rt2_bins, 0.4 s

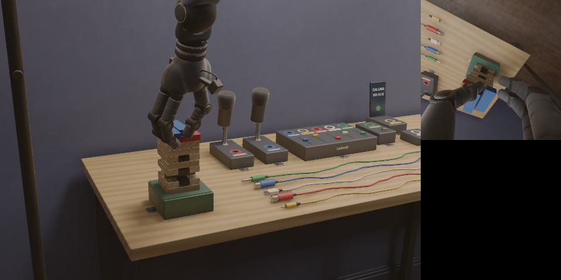R 604 -735 202, 11 -24 -96, 80 60 -6, 28, tips 0 -26 177, 15 24 178, -15 25 179. Base. Camera 678 308 532, -13 -94 -31, -99 13 0

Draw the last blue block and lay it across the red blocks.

0 107 134 129 128 128 173 209 128 128 128 128 128 128 128 128 128 128 128 128
